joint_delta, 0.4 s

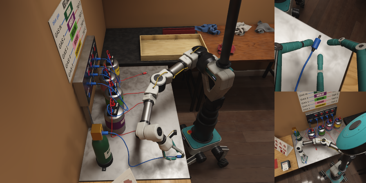R joints 93 -15 -99 44 -57 89 166, 444 298 45, -50 17 -85, 33 94 0, 38, tips 0 -26 200, 22 13 199, -21 12 199. Torso joints 240. Base. Camera 848 792 1181, -22 -68 -70, -94 33 -2

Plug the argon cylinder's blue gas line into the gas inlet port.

R500503500504499499500501t500500500i499500500m500500500 B500500500
